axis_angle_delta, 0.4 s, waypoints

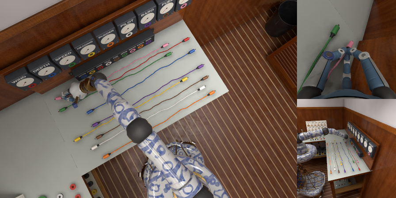R 741 313 889, 24 78 -58, 91 3 42, 0, tips 0 -7 148, 3 4 147, -8 6 149. Base. Camera 342 50 2018, 16 -9 -98, -50 -87 0

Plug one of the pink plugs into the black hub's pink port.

position: -0.1 -0.2 0.3; rotation: -0.27 0.17 -0.95 1.6; thumb: 0.0 0.9 -0.5; index: -0.8 -0.6 -0.5; middle: 1.1 -0.8 -0.7
base: 0.0 0.0 0.0
